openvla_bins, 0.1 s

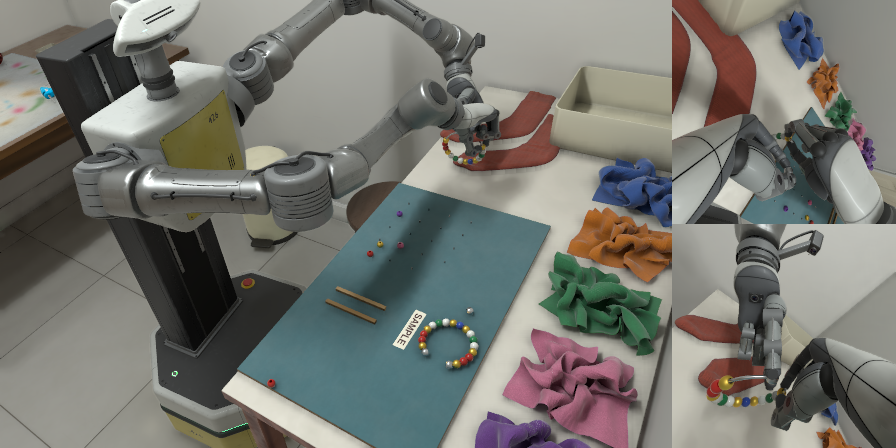R 331 -171 1193, 41 67 62, 77 -62 17, 1, tips 18 38 122, 19 63 124, 7 48 68, -11 47 60. L 281 -211 1195, -42 74 -52, -67 -64 -37, 1, tips 17 -39 134, 17 -63 135, 7 -49 68, -11 -47 60. Camera 786, -11 -75 -65

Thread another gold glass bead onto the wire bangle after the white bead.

128 128 128 128 128 128 3 128 128 128 128 128 128 128 128 128 128 128 128 128 128 128 128 128 128 0 128 128 128 128 128 128 128 128 128 128 128 128
